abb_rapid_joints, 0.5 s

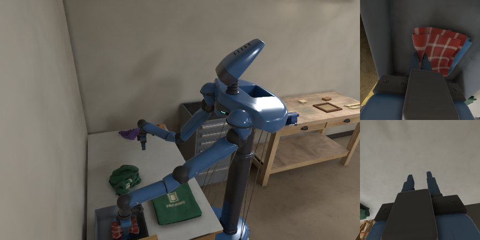R joints 25 27 86 0 -112 -25, 536 -429 82, 0 -1 -100, 0 -100 1, 35. L joints 8 57 25 0 -79 -4, 719 310 58, 5 1 -100, 7 -100 0, 12. Torso joints 683. Base. Camera 669 1171 1206, -23 -85 -48, -97 25 3
T_ROB_R: MoveAbsJ [24.9,26.6,85.7,-0.4,-112.3,-24.8], vmax, fine, tool0;
T_ROB_R: g_MoveTo 35.2;
T_ROB_L: MoveAbsJ [8.5,57.1,25.1,0.1,-79.2,-4.5], vmax, fine, tool0;
T_ROB_L: g_MoveTo 11.9;
Set_torso [683.2];
Set_base [0.0,0.0,0.0];

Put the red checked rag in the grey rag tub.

T_ROB_L: MoveAbsJ [9.4,55.6,26.5,0.2,-77.5,-5.5], vmax, fine, tool0;
T_ROB_L: g_MoveTo 8.5;
Set_base [-0.1,-0.1,0.0];
